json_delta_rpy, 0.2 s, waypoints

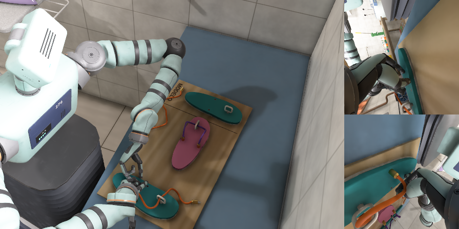R 448 24 848, 35 78 -53, -91 15 -38, 0, tips 8 35 104, 15 38 104, 5 37 58. L 409 36 836, 65 -41 -64, 54 84 0, 9, tips 13 -24 104, 13 -54 106, 5 -36 63. Base. Camera 768 -415 1874, -29 56 -78, 87 49 3

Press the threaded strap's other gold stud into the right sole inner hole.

{"right": {"position": {"x": 4.4, "y": 2.5, "z": 19.9}, "rotation": {"roll": -0.9, "pitch": 1.6, "yaw": -1.9}, "thumb": {"thumb_x": 6.5, "thumb_y": 20.2, "thumb_z": -8.6}, "index": {"index_x": 3.3, "index_y": -16.8, "index_z": -9.3}, "middle": {"middle_x": 0.0, "middle_y": 0.0, "middle_z": -0.8}}, "left": {"position": {"x": -0.3, "y": 0.2, "z": -0.3}, "rotation": {"roll": 0.4, "pitch": 0.7, "yaw": 0.4}, "thumb": {"thumb_x": -0.2, "thumb_y": -0.1, "thumb_z": 0.0}, "index": {"index_x": 0.0, "index_y": 0.0, "index_z": -1.0}, "middle": {"middle_x": 0.1, "middle_y": 0.2, "middle_z": -0.5}}}
